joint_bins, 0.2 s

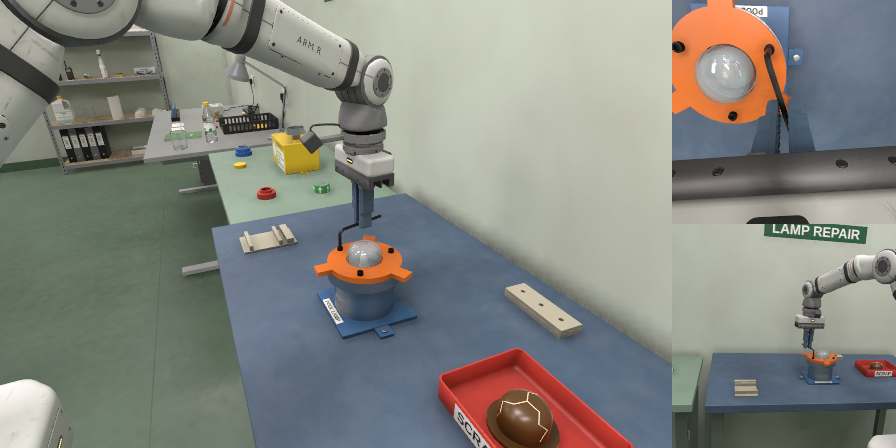R joints -23 39 74 1 67 17, 642 254 136, -1 2 -100, -10 99 2, 7. Torso joints 434. Camera 385 -311 419, 31 85 -42, 93 -36 -4

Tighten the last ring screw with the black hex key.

130 126 131 128 126 145 0 128
